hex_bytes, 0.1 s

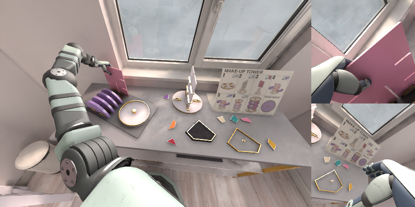R 437 234 121, 0 100 0, 56 0 83, 81, tips 13 -10 103, 18 89 104, 3 90 105, -11 90 102. L -319 427 632, 22 98 -4, -45 7 -89, 1, tips 14 -38 102, 19 -50 103, 3 -52 105, -11 -53 102. Base. Head 34 50. Camera 622, 0 77 64, 100 0 0

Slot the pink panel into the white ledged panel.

80080080080080080000080080080080080080080080080080080080080F7FB7B8800800800FFF800800800800800800800800800800800800800800800800800
